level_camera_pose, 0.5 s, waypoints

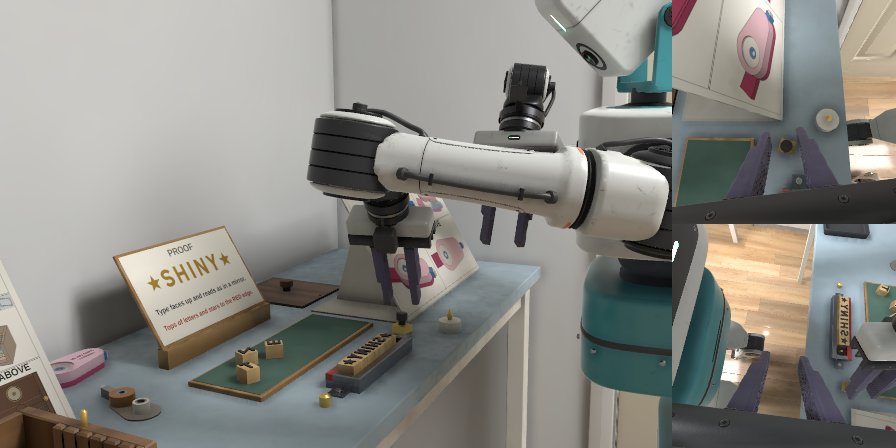R 244 211 1033, -24 87 -44, -88 0 48, 40. L 101 324 1130, 15 89 43, 94 0 -34, 36. Base. Camera 391, 0 18 98, 100 3 0
R561553508476587456412500548040 L525581532515589543594500466036 B500500500

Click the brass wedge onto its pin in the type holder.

L526589533515589543594500467036
